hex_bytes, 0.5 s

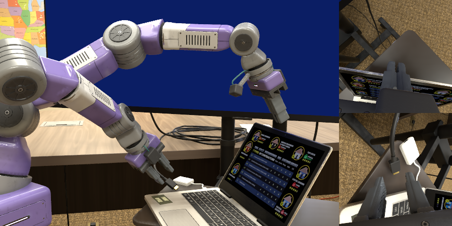R -17 315 978, 51 75 42, 61 -66 44, 34. L 288 141 912, 48 87 14, 28 0 -96, 4. Camera 1062, 0 14 99, 100 0 0

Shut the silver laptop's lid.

6B771C68E92260E437EDB8048007FC800800800ED1
